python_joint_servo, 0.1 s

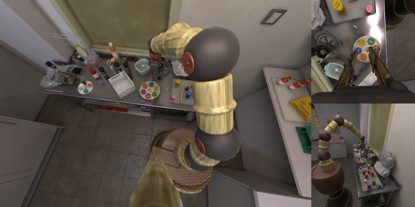R joints -36 18 22 90 0 50 -53, 507 343 231, -1 -1 -100, -100 1 1, 39. Torso joints 259. Base. Camera 31 211 923, 34 10 -93, 27 -96 0
arm.servo_j([-0.626, 0.309, 0.386, 1.579, -0.007, 0.878, -0.926])
arm.gripper.move(0.039)
torso.move(0.259)
base.move(0.000, 0.000, 0.000)

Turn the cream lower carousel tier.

arm.servo_j([-0.679, 0.377, 0.380, 1.512, -0.001, 0.873, -0.930])
